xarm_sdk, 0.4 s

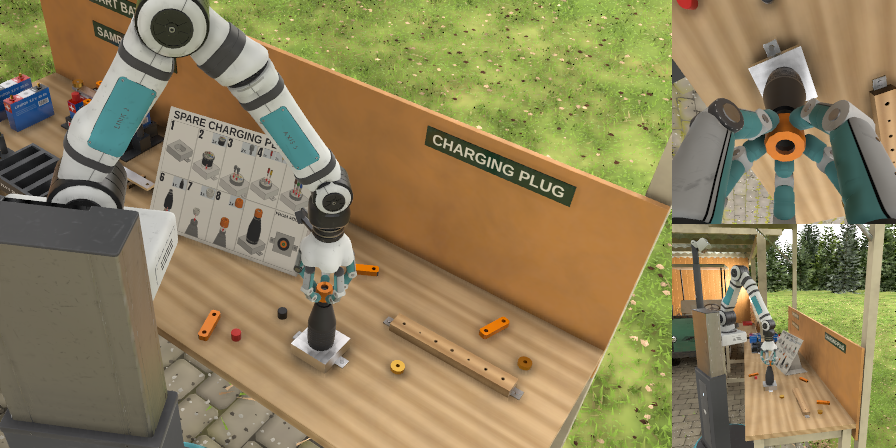R 159 -396 184, -1 0 -100, -28 -96 0, 27, tips 0 -21 146, 21 -7 146, 13 18 146, -12 17 146, -19 -7 146. Base. Camera -841 -476 1207, 76 5 -65, 11 -99 5
arm.set_servo_cartesian([158.9, -395.9, 183.6, -179.8, 0.4, -16.0])
arm.set_gripper_position(145)
arm.move_thumb(0.0, -20.7, 145.6)
arm.move_index(20.9, -7.1, 146.2)
arm.move_middle(12.9, 18.1, 146.2)
arm.move_ring(-12.3, 17.5, 146.3)
arm.move_little(-19.5, -6.7, 146.1)
base.move(0.0, 0.0, 0.0)

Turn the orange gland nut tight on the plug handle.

arm.set_servo_cartesian([159.1, -396.1, 184.3, -179.9, 0.5, -64.8])
arm.set_gripper_position(65)
arm.move_thumb(0.0, -2.4, 134.7)
arm.move_index(-7.2, 4.1, 127.2)
arm.move_middle(-4.8, -6.6, 126.9)
arm.move_ring(4.7, -7.7, 126.5)
arm.move_little(8.0, 4.7, 127.1)
